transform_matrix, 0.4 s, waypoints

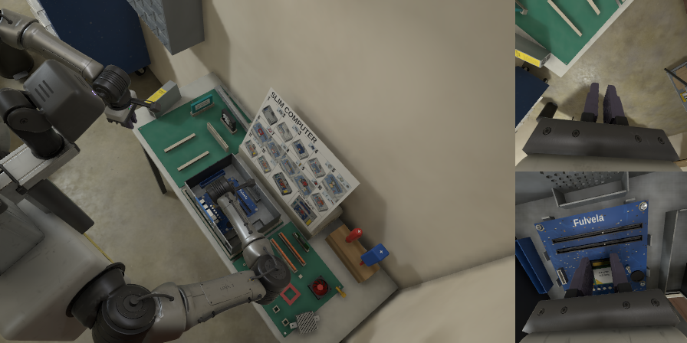R 484 -106 47, 23 -5 -97, -21 -98 0, 29. L 390 231 325, 0 0 -100, -91 -41 0, 12. Base. Camera 136 -412 1254, 38 23 -90, 65 -76 8
right matrix: 0.950 -0.214 0.229 0.484 -0.209 -0.977 -0.048 -0.106 0.234 -0.002 -0.972 0.047; gripper: 0.029
left matrix: 0.410 -0.912 -0.001 0.390 -0.912 -0.410 -0.004 0.231 0.003 0.002 -1.000 0.325; gripper: 0.012
base: 0.000 0.000 0.000

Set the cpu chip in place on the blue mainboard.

right matrix: 0.949 -0.215 0.229 0.484 -0.209 -0.977 -0.048 -0.106 0.234 -0.002 -0.972 0.033; gripper: 0.025
left matrix: 0.411 -0.911 -0.001 0.390 -0.911 -0.411 -0.005 0.231 0.004 0.003 -1.000 0.324
base: 0.000 0.000 0.001
